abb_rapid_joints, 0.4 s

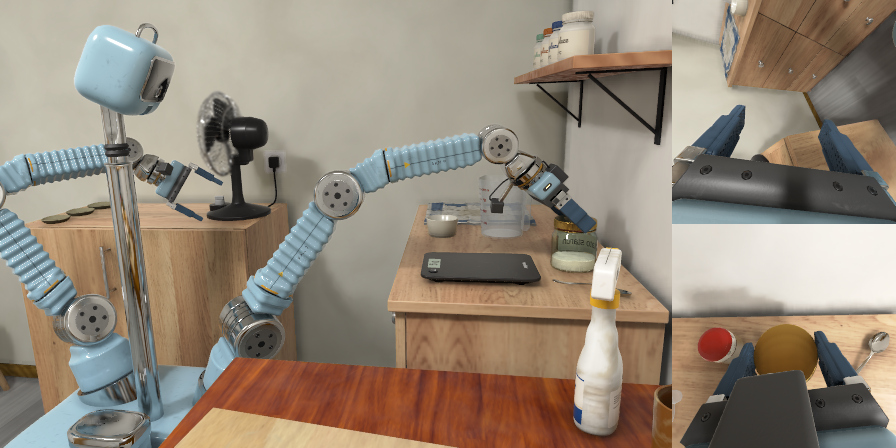R joints 47 12 -41 51 9 54 -4, 179 -860 101, 13 -71 -69, -98 -18 0, 76. L joints -32 -20 8 119 13 43 65, 325 0 116, 40 -72 -57, -37 44 -82, 94. Torso joints 246. Camera -916 -621 341, 95 22 -22, 21 -98 -4
T_ROB_R: MoveAbsJ [46.5,11.6,-40.7,51.1,9.5,53.7,-4.3], vmax, fine, tool0;
T_ROB_R: g_MoveTo 75.6;
T_ROB_L: MoveAbsJ [-32.2,-19.9,7.6,118.6,12.8,43.1,64.8], vmax, fine, tool0;
T_ROB_L: g_MoveTo 94.0;
Set_torso [245.8];

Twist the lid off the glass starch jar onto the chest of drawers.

T_ROB_R: MoveAbsJ [47.7,12.0,-40.3,47.4,10.8,57.3,-5.4], vmax, fine, tool0;
T_ROB_R: g_MoveTo 65.6;
T_ROB_L: MoveAbsJ [-35.3,-19.9,6.3,123.8,20.2,33.2,63.8], vmax, fine, tool0;
